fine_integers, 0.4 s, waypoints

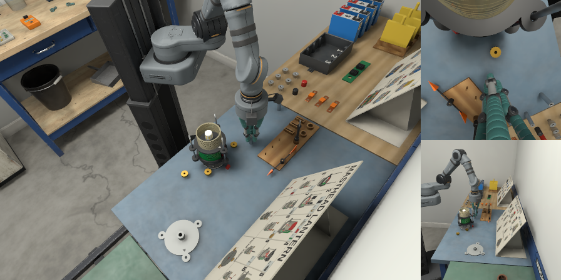R 407 -239 885, 0 0 -100, -94 33 0, 12. Base. Camera 512 -845 1667, -25 57 -78, 96 25 -12
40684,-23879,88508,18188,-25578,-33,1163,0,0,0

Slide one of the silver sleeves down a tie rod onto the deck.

37165,-30163,101234,18084,-25663,25,0,-1,-6,1
